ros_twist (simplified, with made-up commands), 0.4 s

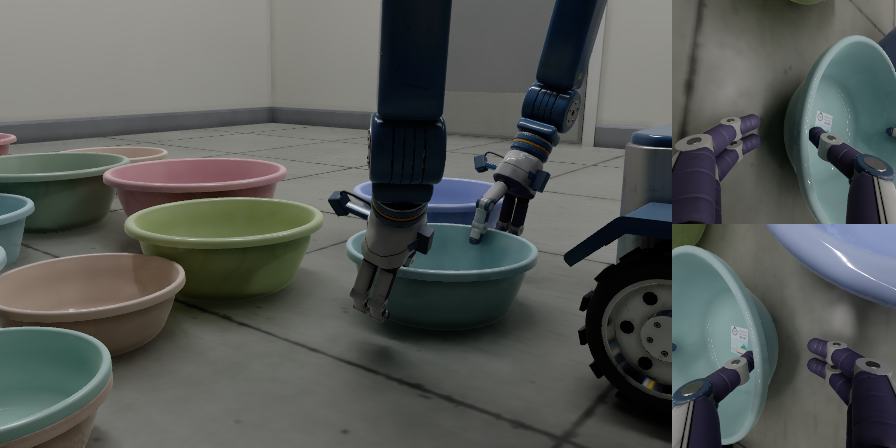R 525 -28 69, 19 46 -87, 2 -89 -46, 50, tips 0 -35 145, 12 33 146, -12 33 146. L 516 243 67, 39 -45 -81, 3 -87 50, 50, tips 0 34 145, 12 -33 146, -12 -33 147. Camera 70 878 330, 63 -75 -23, -77 -64 0

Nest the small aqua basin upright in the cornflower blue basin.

right_twist: {linear: {x: 0.002, y: -0.025, z: 0.000}, angular: {x: 0.00, y: 0.00, z: 0.00}}
right_gripper: {position: 0.050}
right_thumb: {thumb_x: 0.000, thumb_y: 0.000, thumb_z: 0.000}
right_index: {index_x: 0.000, index_y: 0.000, index_z: 0.000}
right_middle: {middle_x: 0.000, middle_y: 0.000, middle_z: 0.000}
left_twist: {linear: {x: -0.001, y: 0.025, z: -0.001}, angular: {x: -0.01, y: -0.02, z: 0.02}}
left_gripper: {position: 0.050}
left_thumb: {thumb_x: 0.000, thumb_y: 0.000, thumb_z: 0.000}
left_index: {index_x: 0.000, index_y: 0.000, index_z: 0.000}
left_middle: {middle_x: 0.000, middle_y: 0.000, middle_z: 0.000}
